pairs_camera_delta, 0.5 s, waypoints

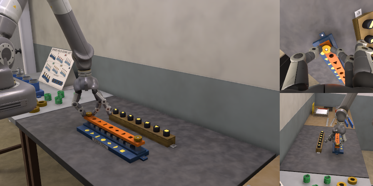R -243 88 1258, 4 95 29, 98 -10 19, 23, tips 0 -24 175, 30 103 173, 0 22 177, -30 95 176. Camera 1382, 0 -96 -29

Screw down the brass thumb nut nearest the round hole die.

position x=+1 y=-1 z=-1 rotation rx=-0.2 ry=+34.1 rz=+10.1 grip=-16 thumb thumb_x=+0 thumb_y=+24 thumb_z=-10 index index_x=+0 index_y=+5 index_z=-3 middle middle_x=+0 middle_y=-37 middle_z=-19 ring ring_x=+0 ring_y=+0 ring_z=+0
